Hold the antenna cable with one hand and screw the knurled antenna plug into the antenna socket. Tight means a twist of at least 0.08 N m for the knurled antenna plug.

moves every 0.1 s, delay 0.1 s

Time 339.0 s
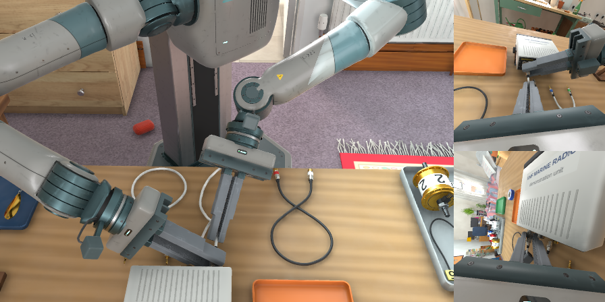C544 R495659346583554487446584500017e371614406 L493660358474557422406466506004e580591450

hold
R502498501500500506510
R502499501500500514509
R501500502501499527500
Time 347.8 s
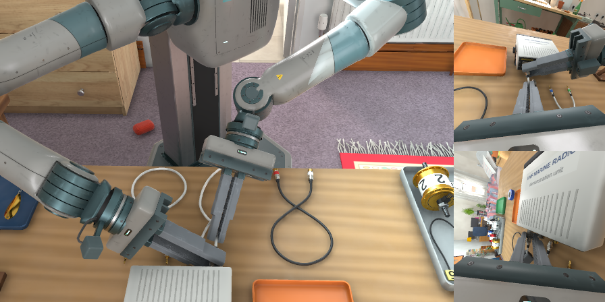C544 R495659346583554487446584500017e371614406 L493660358474557422406466506004e579591449

R501500502500499514500
R499501502501499527500
R498502502501500538500
R497500501500501545500
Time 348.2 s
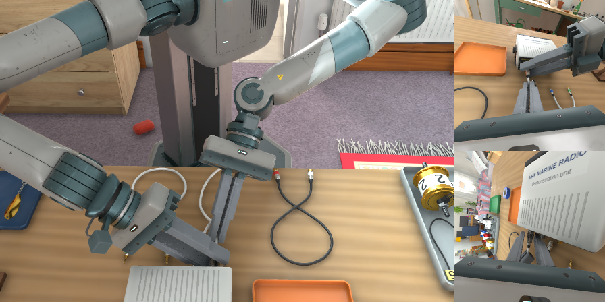C544 R495659346575564488435576500026e374608402 L493660358474557422406466506004e580591449

R496500500499501548500
R495499500500501548500e585419456
R495499500500501548500e598426461
R495499501501500548500
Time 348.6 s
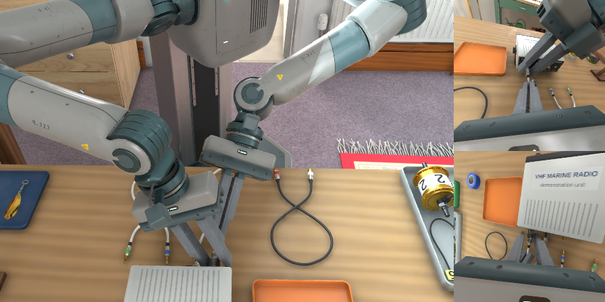C544 R494660346532594488405532501026e395582387 L493660358474557422406466506004e579591449

R496499502500500548500 L500498501
R496498502500500548500e621466481
R496497502500500548500e621485486
R497496502500500544500e610502491
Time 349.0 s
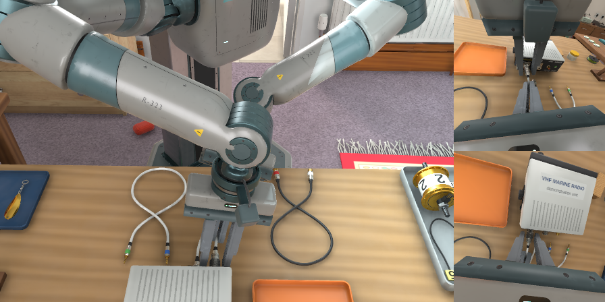C544 R492660346477596488403477501026e433562378 L493660358474557422406466506004e579591449

R498496501500500538500e587519492
R499497502500500526500e554527492 L500499501
R498498501500500514500
hold
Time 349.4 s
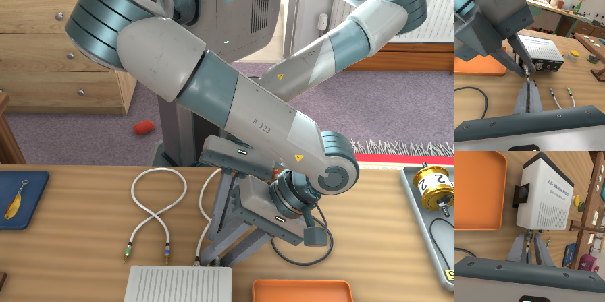C544 R492659346436576489424435501026e464565375 L493660358474557422406466506004e579591449

R499498501
hold
R501499502500500500486
R501500501500500496500
